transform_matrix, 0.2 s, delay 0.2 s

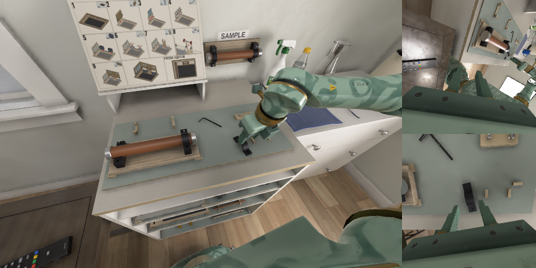R 399 -277 75, 23 2 -97, 7 -100 -1, 44. L 418 326 184, 0 -62 -79, 0 -79 62, 30. Base. Head -20 49. Camera 170 -27 444, 61 -22 -76, -34 -94 0
right matrix: 0.970 0.067 0.233 0.399 0.064 -0.998 0.022 -0.277 0.234 -0.006 -0.972 0.075; gripper: 0.044
left matrix: 1.000 0.000 -0.004 0.418 -0.002 -0.788 -0.616 0.326 -0.003 0.616 -0.788 0.184; gripper: 0.030
base: 0.000 0.000 0.000
head: -0.352 0.862

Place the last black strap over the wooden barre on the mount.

right matrix: 0.970 0.067 0.234 0.404 0.063 -0.998 0.022 -0.279 0.235 -0.006 -0.972 0.047
